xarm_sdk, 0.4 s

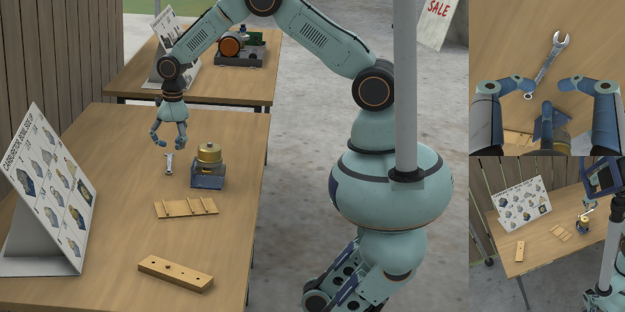R 540 -111 59, -1 0 -100, -99 -17 1, 38, tips 0 -27 133, 24 13 132, -23 14 133. Base. Camera 198 1832 852, 7 -92 -38, -99 -10 4
arm.set_servo_cartesian([539.7, -111.3, 59.4, 179.4, -0.2, -80.3])
arm.set_gripper_position(229)
arm.move_thumb(0.0, -27.0, 132.6)
arm.move_index(23.7, 13.4, 132.5)
arm.move_middle(-23.4, 13.8, 132.6)
base.move(0.0, 0.0, 0.0)

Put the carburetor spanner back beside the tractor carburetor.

arm.set_servo_cartesian([540.9, -111.5, 48.7, 179.5, -0.2, -80.3])
arm.set_gripper_position(231)
arm.move_thumb(0.0, -27.1, 133.2)
arm.move_index(23.7, 13.7, 132.7)
arm.move_middle(-23.2, 13.4, 132.8)
base.move(-0.2, 0.0, 0.0)
